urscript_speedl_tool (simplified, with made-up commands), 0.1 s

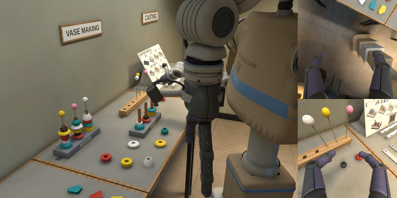R 54 501 1469, -45 57 68, 84 0 55, 61, tips 0 -39 146, 0 38 146. L 82 269 380, 0 100 0, -3 0 100, 126, tips 0 75 146, 0 -74 147. Base. Camera 640, 0 38 93, 100 1 0

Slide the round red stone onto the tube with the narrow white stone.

right: speedl(in_tool([-0.080, 0.140, 0.167, -0.27, 0.00, 0.15]), a=5)
right: rq_move(130)
right: set_thumb([0.000, 0.000, 0.000])
right: set_index([0.000, 0.000, 0.000])
left: speedl(in_tool([0.000, 0.000, 0.000, 0.00, 0.00, 0.00]), a=5)
left: rq_move(0)
left: set_thumb([0.000, 0.000, 0.000])
left: set_index([0.000, 0.000, 0.000])
set_base([0.000, 0.000, 0.00])
